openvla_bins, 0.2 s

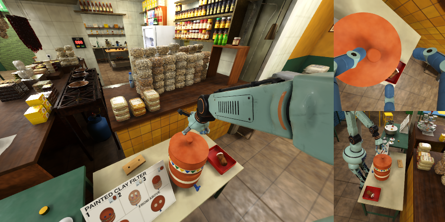R 135 90 584, -4 43 90, 83 -49 27, 83, tips 0 -50 147, 43 25 146, -43 25 147. Base. Camera 889, 0 -82 -58

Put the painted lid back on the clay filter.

128 122 124 130 128 128 151 128 128 128 128 128 128 128 128 128 128 128 128
